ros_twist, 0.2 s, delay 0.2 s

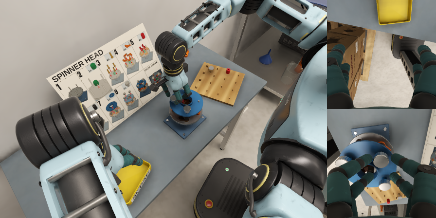R 429 25 164, -3 -8 -100, 95 -30 0, 28, tips 18 -22 131, 19 23 131, -19 22 131, -19 -22 131. L 351 389 316, 0 0 -100, 0 -100 0, 112, tips 19 66 131, 19 -66 131, -19 -66 131, -19 66 131. Base. Camera 184 406 739, 36 -44 -82, -82 -57 -5

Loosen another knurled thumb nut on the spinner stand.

right_twist: {linear: {x: -0.018, y: 0.018, z: -0.007}, angular: {x: 0.00, y: 0.00, z: -1.62}}
right_gripper: {position: 0.029}
right_thumb: {thumb_x: 0.000, thumb_y: 0.000, thumb_z: 0.000}
right_index: {index_x: 0.000, index_y: 0.000, index_z: 0.000}
right_middle: {middle_x: 0.000, middle_y: 0.000, middle_z: 0.000}
right_ring: {ring_x: 0.000, ring_y: 0.000, ring_z: 0.000}
left_twist: {linear: {x: 0.000, y: 0.000, z: 0.000}, angular: {x: 0.00, y: 0.00, z: 0.00}}
left_gripper: {position: 0.112}
left_thumb: {thumb_x: 0.000, thumb_y: 0.000, thumb_z: 0.000}
left_index: {index_x: 0.000, index_y: 0.000, index_z: 0.000}
left_middle: {middle_x: 0.000, middle_y: 0.000, middle_z: 0.000}
left_ring: {ring_x: 0.000, ring_y: 0.000, ring_z: 0.000}
cmd_vel: {linear: {x: 0.000, y: 0.000}, angular: {z: 0.00}}
